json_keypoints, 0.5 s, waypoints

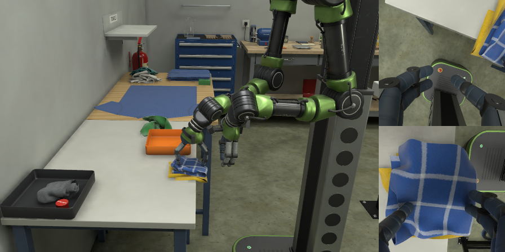R 449 37 32, -1 0 -100, -99 -10 1, 79, tips 0 -51 145, 12 48 146, -12 42 147. L 337 207 132, 12 0 -99, 24 -97 3, 26, tips 0 22 146, 12 -22 147, -12 -21 147. Base. Camera 456 1293 686, 0 -93 -37, -100 -1 1
{"right": {"points": [450.7, 37.0, 152.4, 498.8, 41.8, 31.9, 400.1, 31.3, 33.0], "thumb": [0.0, -51.4, 144.6], "index": [11.5, 47.5, 146.1], "middle": [-11.5, 42.4, 147.0]}, "left": {"points": [322.0, 206.9, 251.6, 342.2, 184.5, 133.1, 331.3, 229.4, 131.8], "thumb": [0.0, 22.1, 145.5], "index": [11.5, -21.5, 146.7], "middle": [-11.5, -21.0, 146.9]}, "base": [0.0, 0.0, 0.000]}

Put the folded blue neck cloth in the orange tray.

{"right": {"points": [427.1, 37.0, 187.1, 491.9, 41.7, 73.2, 387.1, 31.7, 62.3], "thumb": [0.0, -52.5, 146.1], "index": [11.5, 50.5, 146.1], "middle": [-11.5, 50.9, 146.7]}, "left": {"points": [322.2, 206.8, 251.6, 342.3, 184.6, 133.1, 331.4, 229.3, 131.8], "thumb": [0.0, 21.9, 145.5], "index": [11.5, -21.4, 146.8], "middle": [-11.5, -20.6, 146.8]}}
